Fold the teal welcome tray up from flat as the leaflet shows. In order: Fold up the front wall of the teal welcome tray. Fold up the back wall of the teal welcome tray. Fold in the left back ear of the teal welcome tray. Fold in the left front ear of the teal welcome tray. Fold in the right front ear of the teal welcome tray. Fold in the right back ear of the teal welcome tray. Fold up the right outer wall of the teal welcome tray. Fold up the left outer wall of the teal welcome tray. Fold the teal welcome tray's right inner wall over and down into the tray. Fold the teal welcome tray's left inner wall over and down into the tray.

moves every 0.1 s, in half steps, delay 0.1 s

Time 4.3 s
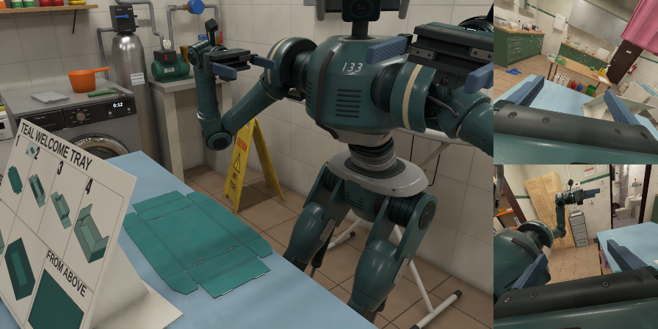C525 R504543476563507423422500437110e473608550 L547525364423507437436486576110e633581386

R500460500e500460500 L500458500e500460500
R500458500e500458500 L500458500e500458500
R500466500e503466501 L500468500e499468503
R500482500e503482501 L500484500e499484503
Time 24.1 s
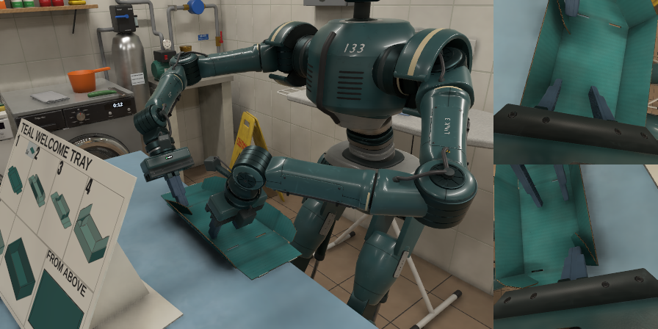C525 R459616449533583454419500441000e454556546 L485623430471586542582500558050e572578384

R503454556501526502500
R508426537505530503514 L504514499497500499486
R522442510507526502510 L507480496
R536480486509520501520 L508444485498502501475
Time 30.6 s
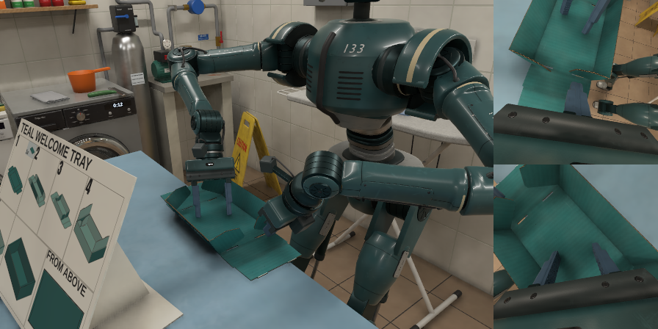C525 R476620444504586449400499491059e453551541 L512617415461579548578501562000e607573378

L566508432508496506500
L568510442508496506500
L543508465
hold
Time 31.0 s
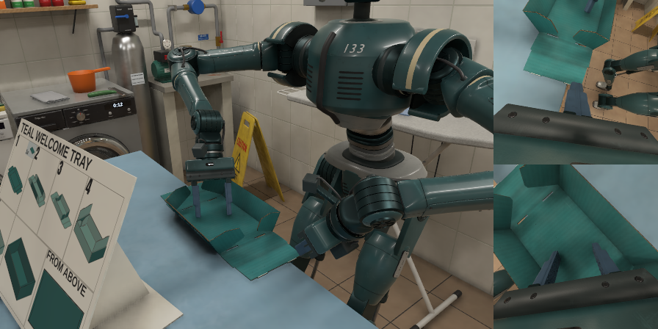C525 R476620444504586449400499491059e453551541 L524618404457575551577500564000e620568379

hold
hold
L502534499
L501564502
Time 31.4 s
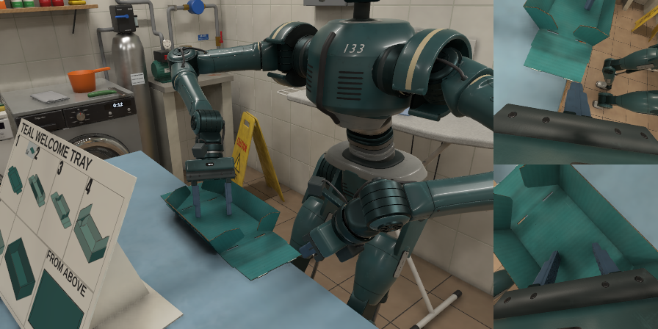C525 R476620444504586449400499491059e453551541 L525621404457575551577500564000e622567379

L490562516
L479544528
L480516523
L490490514
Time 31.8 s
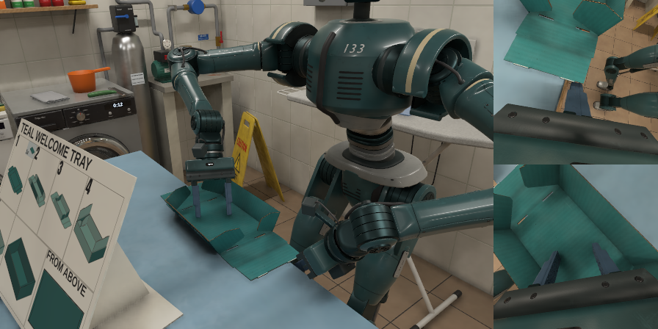C525 R476620444504586449400499491059e453551541 L522630408458574551577500564000e618573380

L492464509
L490446507500500500514
L483438512499498498507
L476438516497496497510
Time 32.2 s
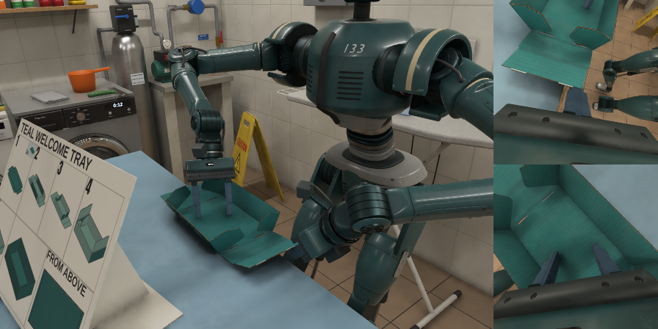C525 R476620444504586449400499491059e453551541 L520620410457575551577500564004e617570379

L469442522495496497500e470490491
L462448527494494496509e455490489
L455458529496492493500e444500491
L452468534496492493507
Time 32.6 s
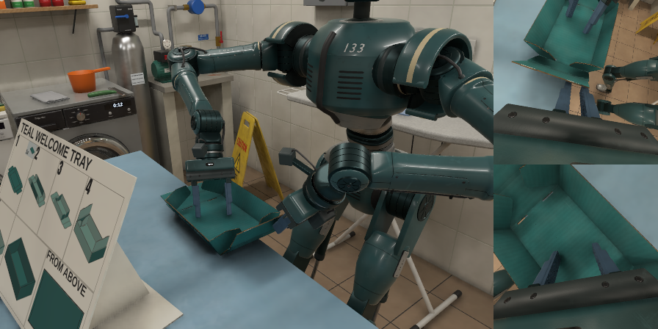C525 R476620444504586449400499491059e453551541 L513609415458578546574501567017e612569377

L450484535494492494500
L448494536494492494507
L450504533494492494500
L452510532494492494505
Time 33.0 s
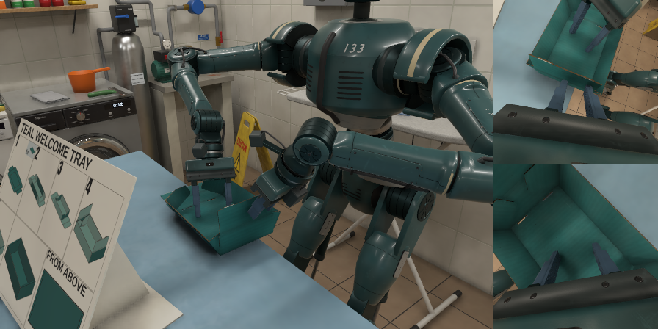C525 R476620444504586449400499491059e453551541 L501606424460583539569500572031e593571377

L456514527494492494500
L459508524494494494503
L467468521496494495500
R501514502504500499486 L468430525497494497510
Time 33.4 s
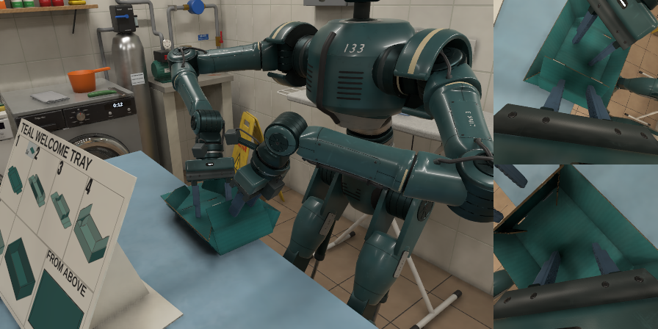C525 R476620444504586449400499491059e453551541 L493605429462586533566500575039e580571379

R501482502 L461454536499484498500
R497446505502498499472 L457510543500474500511
R482420523496488499500 L469554533500470500500
R471426547493478498475 L485576518500472500500
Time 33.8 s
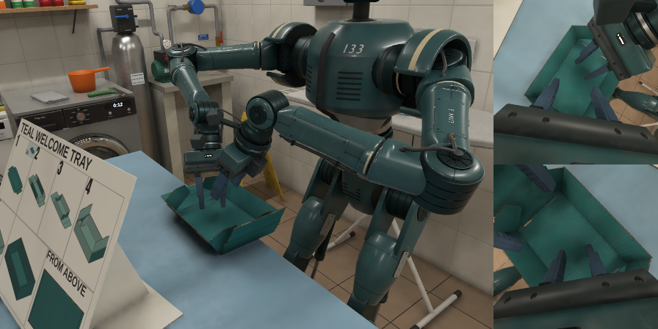C525 R475610447506586449401500488028e453547545 L485604436458587526552500585059e570572382

R465450562492474496500 L494588506500480500500
R467472567491472497481e516496587 L498588501500488500500
R467486574491470497500 L502574499
R469496581491472497500 L502552499
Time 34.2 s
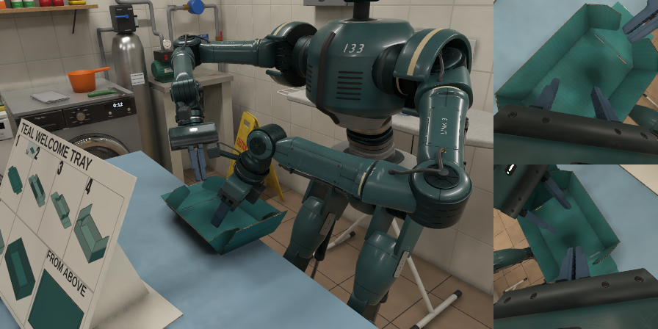C525 R469603459517583446405500470000e455545560 L484620437455587522543500590059e571578385

R476510583490476495500 L500528500
R483524583490480495500
R487536578490484495500
R488544575492488496500
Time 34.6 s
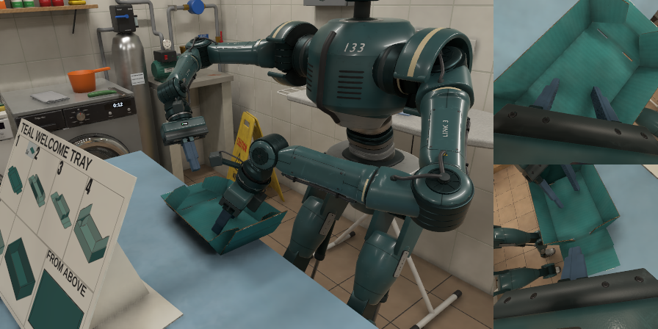C525 R464606477528578444411500455000e462549578 L484623437454586522543500590059e572581385

R485550572494492496500
R484550566494494496500
R488534540
R495512512
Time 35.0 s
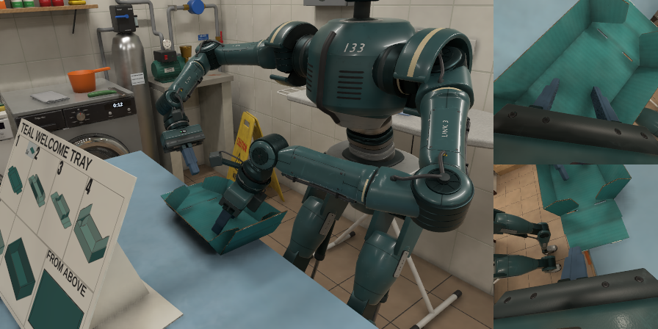C525 R461615492534574442413500450000e469552590 L484623437454586522543500590059e572581385

hold
hold
R494534506
R493562511500498500500
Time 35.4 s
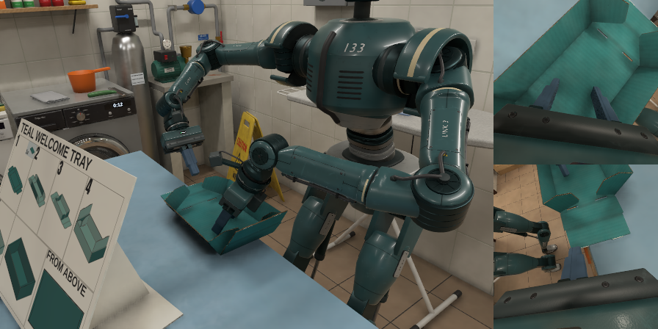C525 R460616492533574442413500450000e469553590 L484623437454586522543500590059e572581385

R506562494
R519542473
R515516476
R508490485
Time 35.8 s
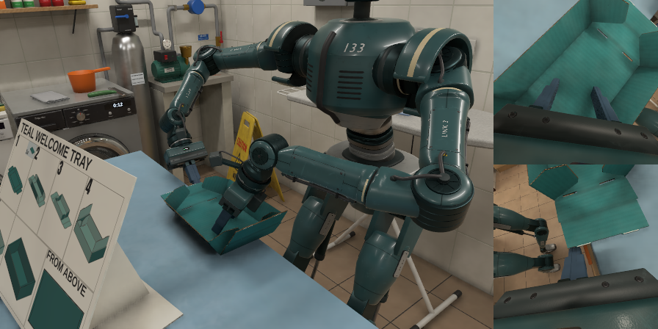C525 R463628490534574442414500449000e467556587 L484623437454586522543500590059e572581385

R503464489e498482501
R502446487503500501514
R504438480505498503509
R505438471505498503519
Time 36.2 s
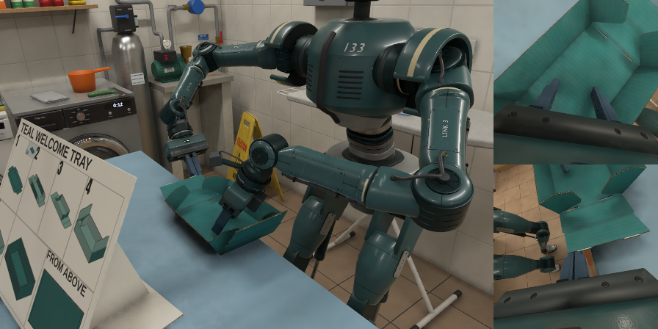C525 R464617487533576444414500449008e466553586 L484623437454586522543500590059e572581385

R506442460508498504500
R508448453510496505521
R512458446513496506500
R513470443513496508519
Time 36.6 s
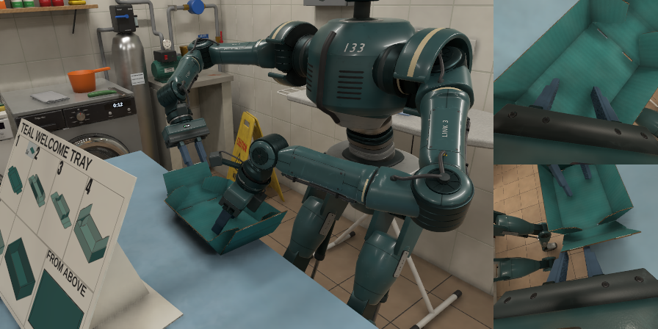C525 R466607479532580449415500447032e463550581 L484623437454586522543500590059e572581385

R514482439513496508500
R513494435513496508520e471476417
R513504437514496510500e475476416
R512510439514496510517
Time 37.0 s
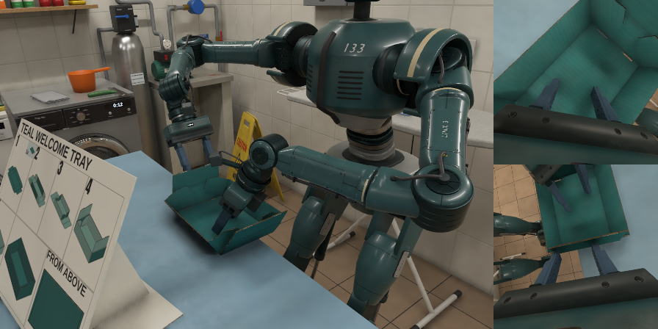C525 R470603464527588460417500444062e455545561 L484623437454586522543500590059e572581385

R511514448513496508500
R508508453511498507509
R505468463508498506500
R499434477508498506520
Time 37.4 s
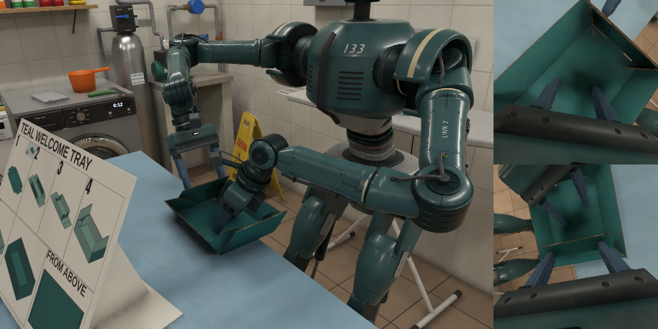C525 R473602454522592468418500442080e454542546 L484623437454586522543500590059e572581385

R481464512516498512500
R463518548524498517521
R459546555530500520500
R467546546529500518500
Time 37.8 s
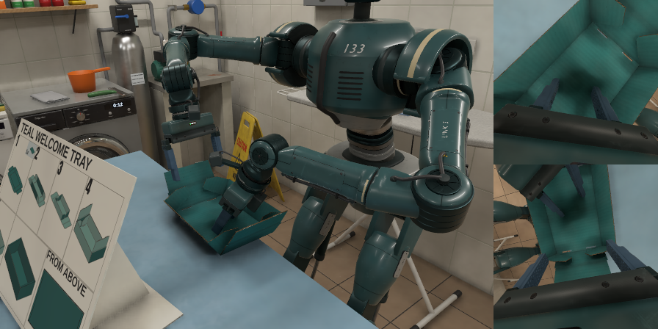C525 R468600460513597481419500442109e454538544 L484623437454586522543500590059e572581385

R481528525518500511500e501490489
hold
R498502501501500502500
hold
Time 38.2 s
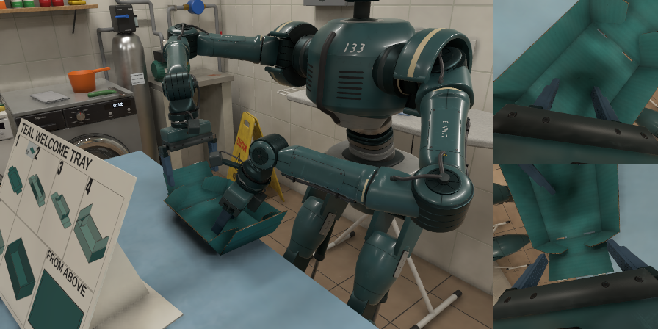C525 R464605465506599491418500442110e454536543 L484623437454586522543500590059e572581385

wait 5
R497504499
hold
hold
hold
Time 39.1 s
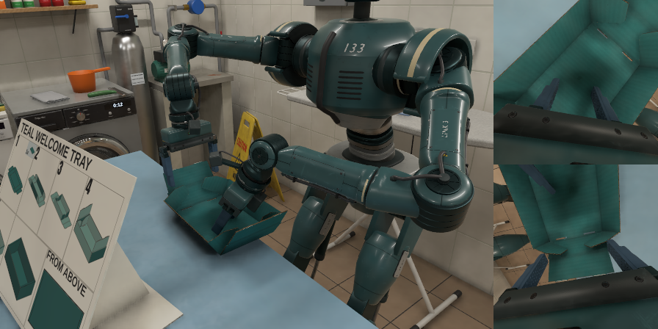C525 R464605465506599491419500442110e454536542 L484623437454586522543500590059e572581385

R502512499500502500500 L502482499499484498500
R504522499500504500500 L505444496499468496496
R502518499 L514412477499468498500
R502510499500502500495 L530410457499472498495
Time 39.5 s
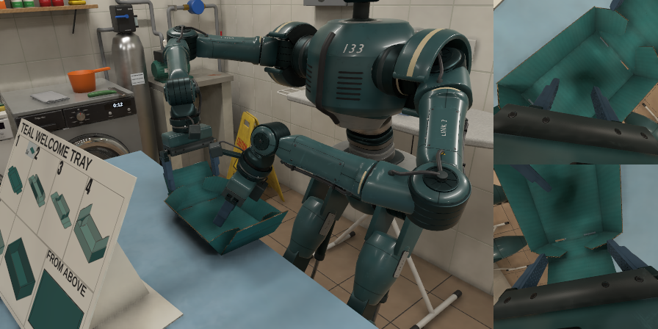C525 R465608464506599491417499444109e454537542 L485615437452587515530500595059e571580385

R503512495 L535430447499474498500
R504516492501500497495 L532450450499472498500
R506520492 L526468456501470496500
R506524494502500499495 L518478458501468496495
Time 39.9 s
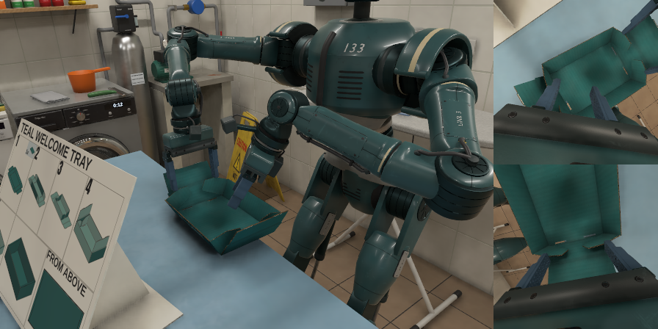C525 R465608463505599490417499444100e454537541 L492601426451587504509500600054e576572380

R504528494 L514488460501466497500
R503530497501500497495 L516490459499466498495e514486491
R503534501503500497500 L523496453499468498500
R499534504504500499495 L530500444499470498495
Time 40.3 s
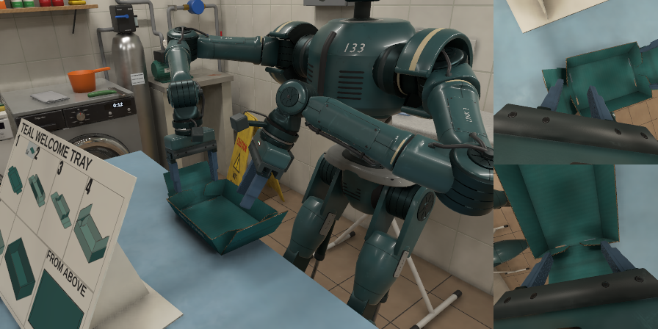C525 R466609461505599489417498444088e454538539 L497597416453588491481500598045e581569378

L545508431499474498500
R499532509506500498495 L549508425500478500500
L532506450500486500500
R498528507506502498495
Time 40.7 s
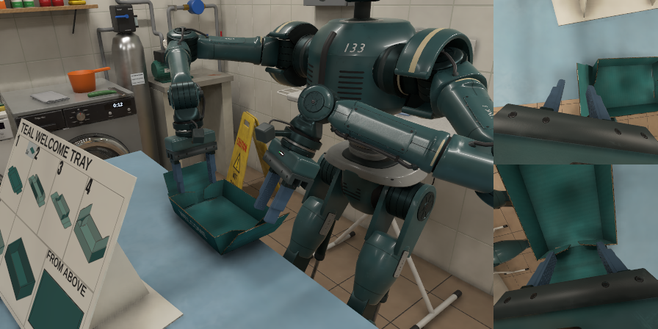C525 R466609461505599489418498443074e454538539 L507598402455588483465500594040e594567376

L497502499
R496524508504500499495 L497500499499500498497
hold
R497520505504500499495
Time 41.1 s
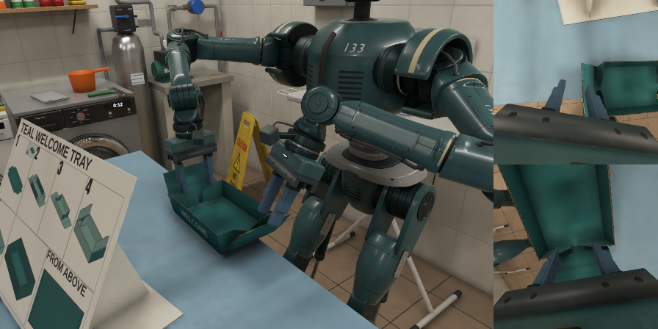C525 R466610461506599489418499443061e454539539 L507598402456588483465501594037e594567376

hold
R499516503504502499495
L498502501
R499514504502500499497
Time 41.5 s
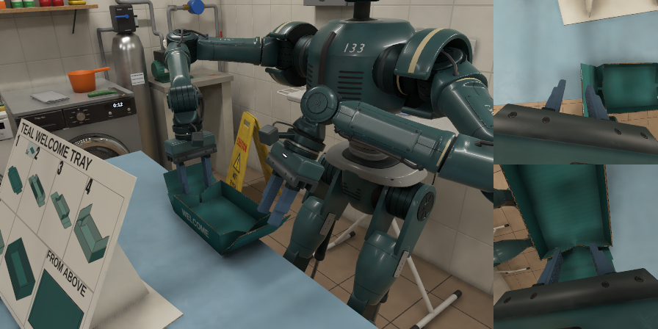C525 R466611461506599490417499444050e454539539 L507598402456588483465501594037e594567376

L501504497
L512520484500492500500
L521536474500484500500
L517546482502480499500
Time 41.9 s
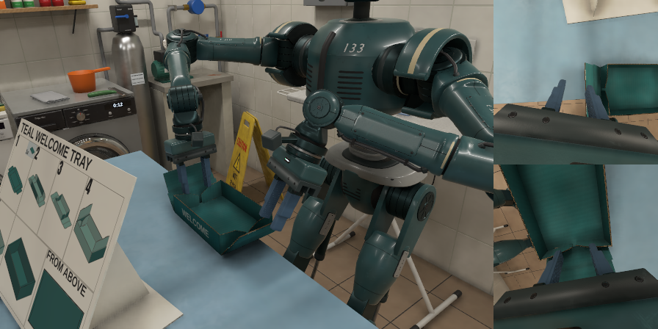C525 R466611461506599490417499444048e454539539 L509601400457588481461501592037e596568376

L504542499502480499500
L488518521500484500500
L473488540500486500500
L468480550500488500500
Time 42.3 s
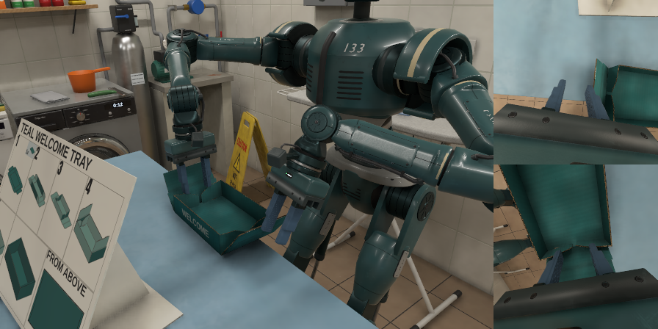C525 R466611461505599490417499444048e454539539 L508606403460588476448500585037e592572377

L467486553500492500500
L465492553500494500500
L466500551499494498500
L469508546e442506521
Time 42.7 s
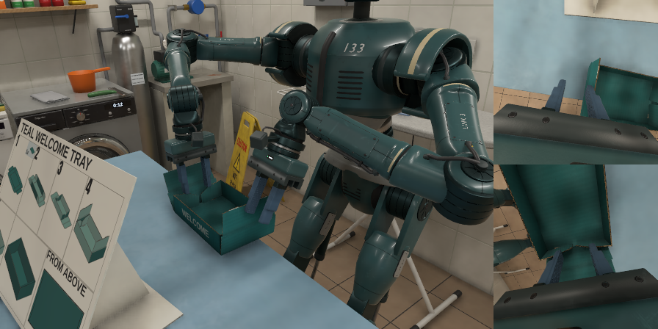C525 R466611461505599490417499444048e454539539 L501604413461588473443500582037e580574380

L471518541
L478530530
L484540522
L491544511
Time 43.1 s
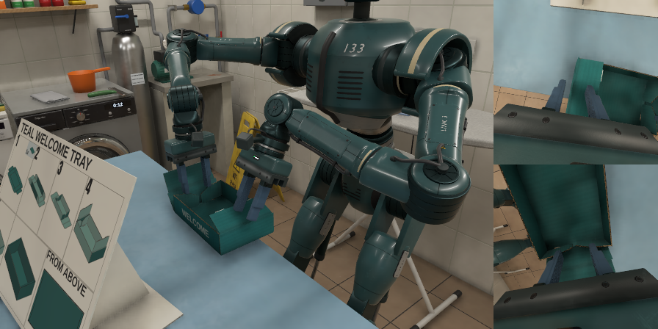C525 R466611462505599490417499444048e454539539 L496608420462588472442501582037e569576385

L496542506
L498542501
L499538498500500500487
L501528496
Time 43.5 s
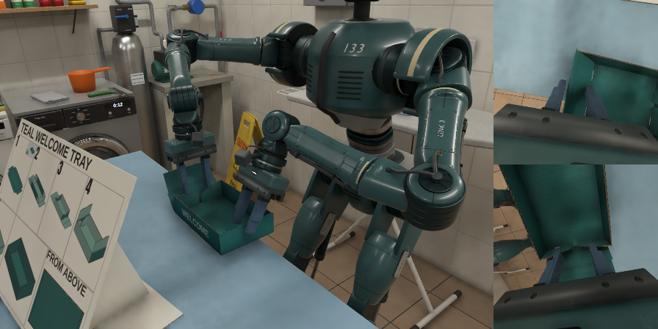C525 R466611462505599490417499444048e454539539 L495618422461588473443500582034e570581386

L504514492500500500476
L505502490
L504500494
L503500495
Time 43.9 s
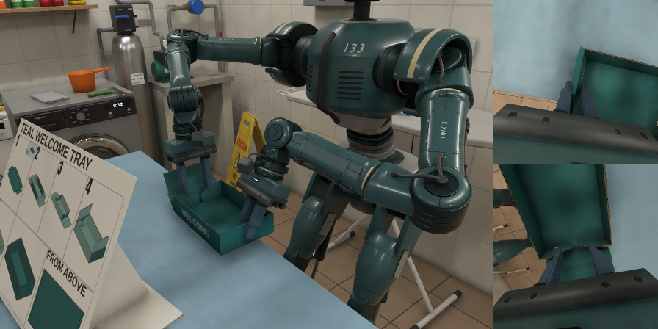C525 R466611462505599490417499444048e454539539 L496619420461588473443499582015e572582386

hold
hold
L501500497499500498493
L501500497499500498493
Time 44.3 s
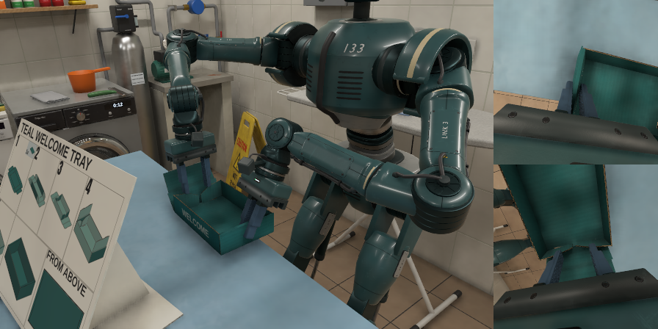C525 R466611462505599490417499444048e454539539 L496619420461588473443499582013e573582386

L501500497499500498494
hold
hold
hold
hold
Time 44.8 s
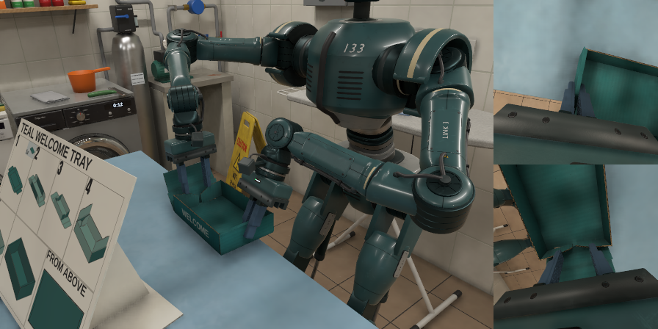C525 R466611462505599490417499444048e454539539 L496619420462588473443500582006e573581385

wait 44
L497496503
L497494503
hold
hold
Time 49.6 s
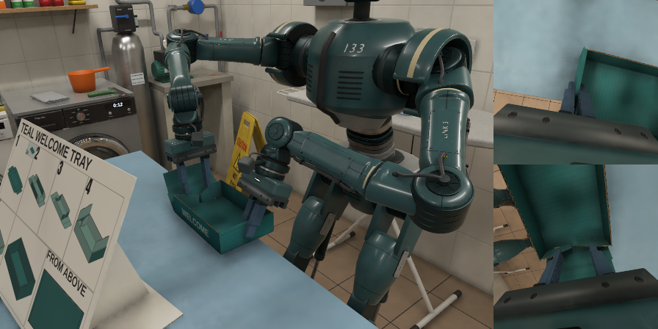C525 R466611462505599490417499444048e454539539 L496619420462588472443501582006e572581386

hold
L498516501500500500497
L498532501
L498536501
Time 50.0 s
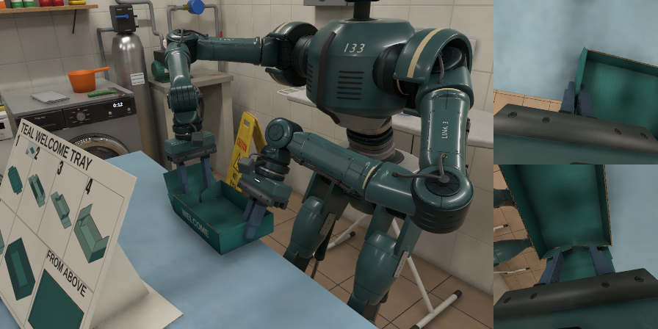C525 R466611462505599490417498444048e454539539 L496619420461588472442501582006e573582386

L498544501
L500544500
L501544502505500496504
hold
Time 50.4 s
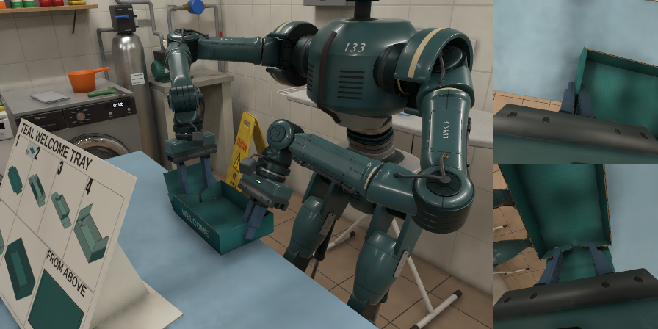C525 R466611462505599490417498444048e454539539 L496620420460587471442501582006e573582386

L501542502
hold
hold
R501500502 L498512501501500497515
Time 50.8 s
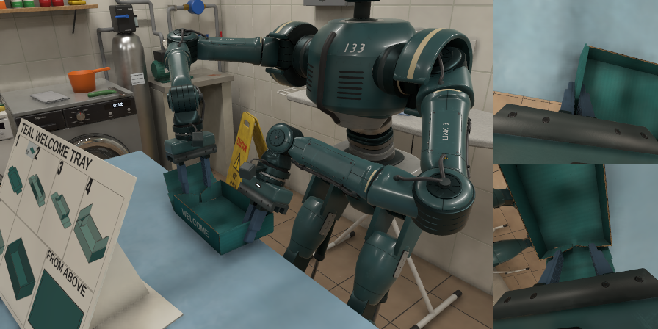C525 R466611462505599490417498444048e454539539 L496622420461588472442500582006e574583386

R501484502503502497500 L498498501501500497525
R501466502497514497500 L496474501
R499452503490526495500 L498452501501502502519
R499452503485532492500 L496438506500514500500
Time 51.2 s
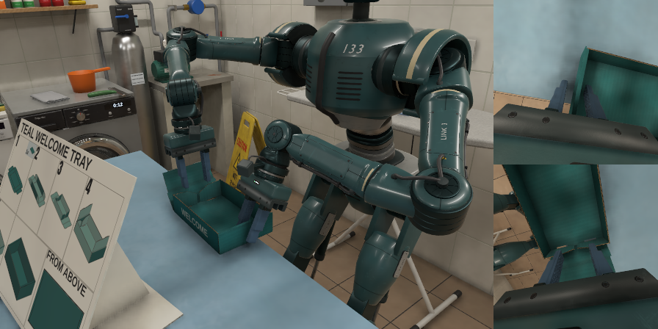C525 R466606462506599488414499450047e454538541 L496619420461588473443500582035e573582386

R498460501485532492500 L488438508500526500510
R496470499486532494500 L481460519501534502500
R496480499484530497500e504494532 L478488530499536503510
R493486498482530497500e505494534 L472502538499534503500
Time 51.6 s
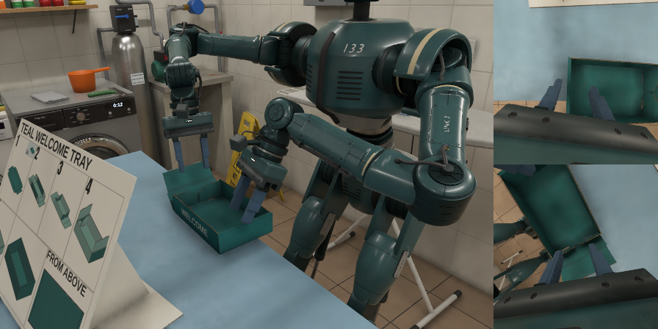C525 R465598462507597475404499472047e454536549 L493608423456588481460500592054e571577384

R488488495482530497494 L469506541499534504500
R486490494483530499500 L474512536499534504500
R486494494483530499495 L480518530499534503500
R489496497483532499500 L485524524501534502500
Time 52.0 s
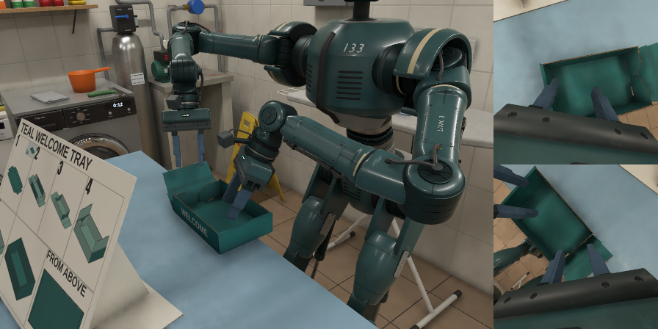C525 R463595461501592461400499495038e455535556 L487610431451587492485500599060e568577385

R490498501485532499500 L488532521500536500500
R489500510491532499500 L492540515500534500500
R486502521496534501500 L495546510501532502500e512506498
R480502536500534500500 L497546505501520502500
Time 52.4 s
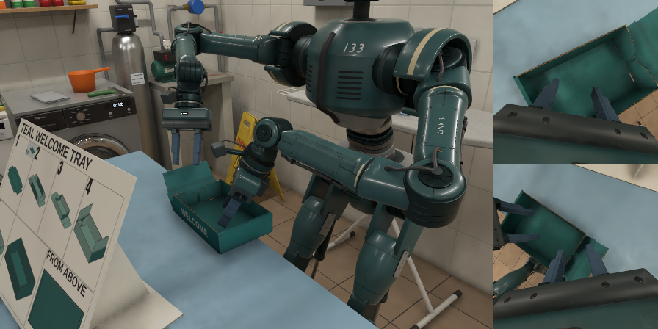C525 R460595463489588454403500522038e456537563 L485619435450587507514500599060e570579385

R473502547500536500500 L501542502
R467504555500536500500e515500539 L500526500
R468506557502534499500
R479506534502520499500
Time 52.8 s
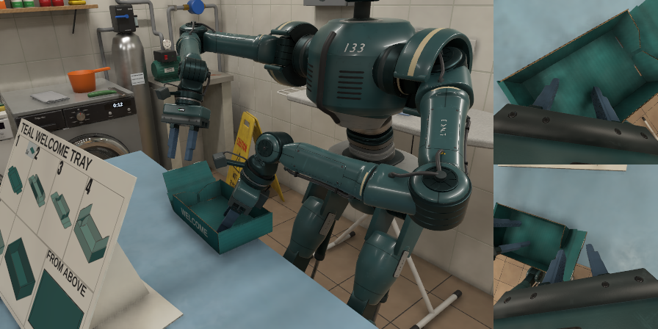C525 R454595473479588457411500545038e458537569 L484623435449586509518500598060e571580385

R493504511
hold
hold
R488514516500514500500
R481528531500530500500
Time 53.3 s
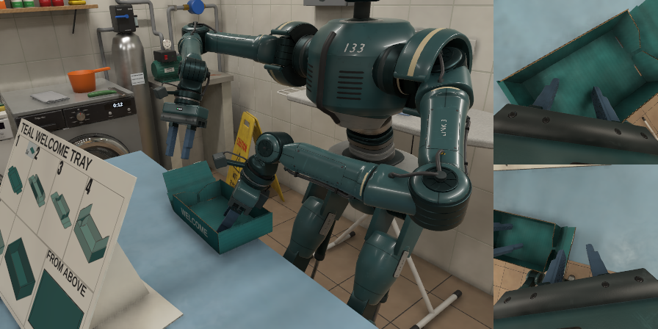C525 R452596477476588459414500551038e460538574 L484623435449586509518500598060e572580385

R487540525500536500500
R500542506501534502500
R515520482503530501500
R526492464502526499500e479484433
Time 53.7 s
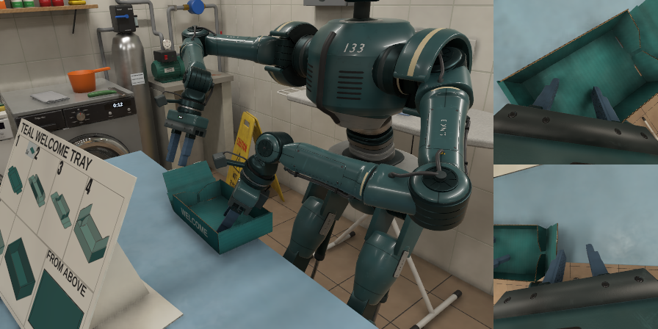C525 R451604481466588467430500571038e458540570 L484623435449586509518500598060e572580385

R533484454500520500500e480480425
R533490452500516500500e484484423
R533496452500514500500
R531500452500510500500
